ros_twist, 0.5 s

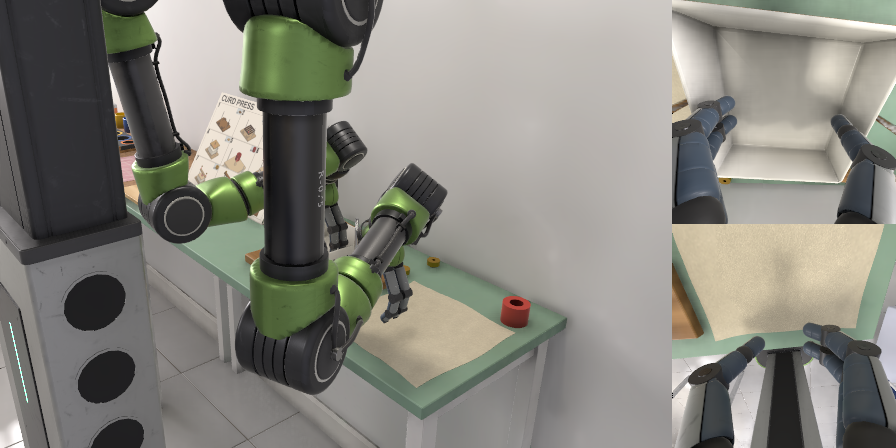R 374 -46 85, 0 -1 -100, -2 -100 1, 42, tips 0 -30 145, 12 29 147, -12 29 147. L 474 238 83, 0 1 -100, 4 100 1, 106, tips 0 63 146, 12 -61 147, -12 -61 147. Base. Camera -292 -703 631, 60 70 -39, 76 -65 1

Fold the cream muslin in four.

right_twist: {linear: {x: 0.000, y: 0.000, z: -0.005}, angular: {x: 0.01, y: 0.01, z: -0.01}}
right_gripper: {position: 0.042}
right_thumb: {thumb_x: 0.000, thumb_y: 0.000, thumb_z: 0.000}
right_index: {index_x: 0.000, index_y: 0.000, index_z: 0.000}
right_middle: {middle_x: 0.000, middle_y: 0.000, middle_z: 0.000}
left_twist: {linear: {x: 0.000, y: 0.000, z: 0.024}, angular: {x: 0.00, y: 0.00, z: 0.00}}
left_gripper: {position: 0.067}
left_thumb: {thumb_x: 0.000, thumb_y: -0.034, thumb_z: 0.000}
left_index: {index_x: 0.000, index_y: 0.034, index_z: 0.000}
left_middle: {middle_x: 0.000, middle_y: 0.035, middle_z: 0.000}
cmd_vel: {linear: {x: 0.000, y: 0.000}, angular: {z: 0.000}}
